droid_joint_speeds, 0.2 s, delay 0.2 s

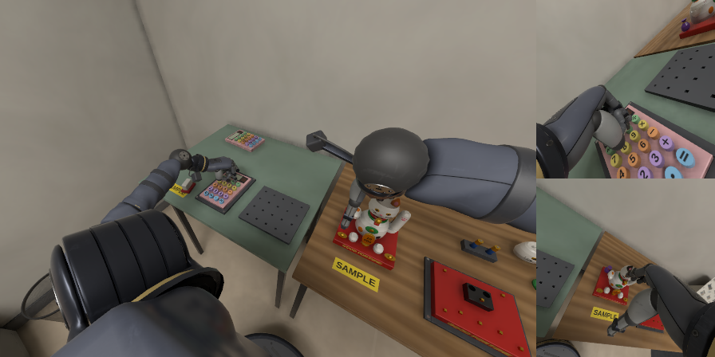R joints 107 5 -90 110 -110 96 -76, 434 86 269, 0 0 -100, 100 0 0, 96, tips 15 -12 123, 21 106 124, 4 106 125, -13 107 122, -28 104 102. L joints 159 131 -146 88 97 -58 -52, 436 539 50, 29 -19 -94, -90 29 -33, 0, tips 21 -44 80, 17 -48 125, 6 -44 75, -10 -40 66, -22 -39 60. Torso joints 685. Base. Camera 113 58 600, 53 48 -69, 67 -74 0

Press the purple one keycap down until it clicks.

[0.00, 0.01, 0.00, 0.02, 0.00, 0.00, 0.01, 0.00, 0.000, 0.000, 0.000, 0.000, 0.000, 0.000, 0.000, 0.000, 0.000, 0.000, 0.000, 0.000, 0.000, 0.000, 0.000, -0.28, -0.01, 0.56, -0.32, 0.29, -0.43, -0.41, 1.00, 0.000, 0.000, 0.000, 0.000, 0.000, 0.000, 0.000, 0.000, 0.000, 0.000, 0.000, 0.000, 0.000, 0.000, 0.000, 0.001, 0.000, 0.000, 0.00]
